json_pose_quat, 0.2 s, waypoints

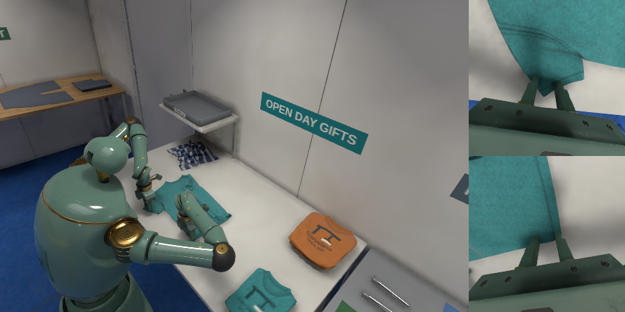R 398 -187 20, 5 -1 -100, -1 -100 1, 32. L 331 85 20, 2 0 -100, -3 -100 0, 32. Base. Camera -7 -887 997, 56 61 -56, 76 -65 5
{"right": {"position": [0.398, -0.187, 0.020], "rotation": [0.004, 1.000, -0.007, 0.026], "gripper": 0.032}, "left": {"position": [0.331, 0.085, 0.020], "rotation": [0.001, 1.000, -0.017, 0.008], "gripper": 0.032}, "base": [0.000, 0.000, 0.000]}

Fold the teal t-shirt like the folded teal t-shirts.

{"right": {"position": [0.398, -0.186, 0.019]}, "left": {"position": [0.331, 0.086, 0.017]}}
